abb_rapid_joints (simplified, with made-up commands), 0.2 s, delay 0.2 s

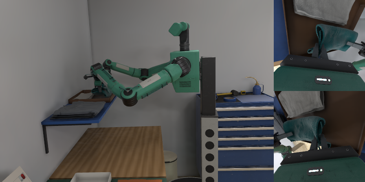R joints 71 17 -49 66 85 -92 33, 730 -46 437, -4 54 -84, 15 -83 -54, 11. L joints 61 32 -39 87 79 -92 52, 693 163 435, 14 -53 -84, 14 -83 54, 7. Torso joints 800. Base. Camera -27 1944 753, 23 -96 -18, -97 -23 -5
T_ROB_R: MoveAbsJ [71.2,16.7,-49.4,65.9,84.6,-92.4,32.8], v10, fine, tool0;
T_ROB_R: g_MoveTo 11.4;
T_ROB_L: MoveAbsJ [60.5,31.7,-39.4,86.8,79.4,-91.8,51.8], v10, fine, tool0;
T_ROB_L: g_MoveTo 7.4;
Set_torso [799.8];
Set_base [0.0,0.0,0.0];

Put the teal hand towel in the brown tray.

T_ROB_R: MoveAbsJ [67.9,17.5,-48.9,64.6,86.8,-89.5,29.6], v100, fine, tool0;
T_ROB_R: g_MoveTo 6.5;
T_ROB_L: MoveAbsJ [55.6,32.6,-37.5,86.6,80.7,-87.3,47.9], v100, fine, tool0;
T_ROB_L: g_MoveTo 4.3;
